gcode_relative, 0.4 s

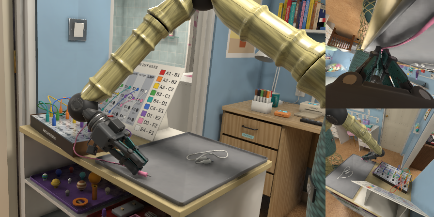R 597 -203 861, -83 18 -53, -22 -98 1, 6. Base. Camera 329 594 1217, 25 -94 -23, -96 -27 8

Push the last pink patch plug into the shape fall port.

G91 G1 X2.9 Y-2.3 Z92.3 A-2.5 B-10.5 C-15.2 S0.0
